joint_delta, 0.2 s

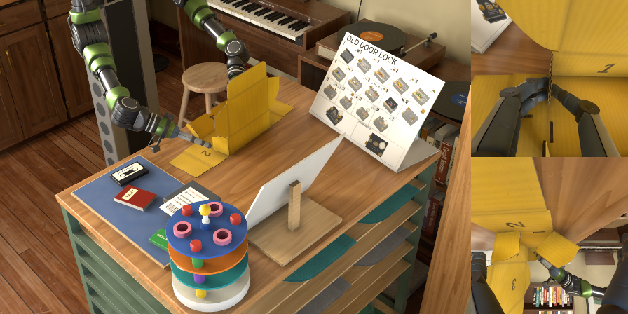R joints 18 0 77 66 -59 148, 496 -159 48, 1 76 -65, -100 -5 -7, 126, tips 0 -101 128, 12 103 128, -12 102 129. L joints -9 -8 83 60 -38 44, 556 105 36, 76 2 -65, 2 -100 0, 0, tips 0 7 145, 12 -8 147, -12 -8 146. Torso joints 788. Base. Camera 1784 -1126 1160, -59 54 -60, 69 72 -4

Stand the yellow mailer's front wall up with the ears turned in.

R482520474491506499500t500497497i500499500m500499500 L501505489502499498500t500489495i500511496m500509496 B500500500
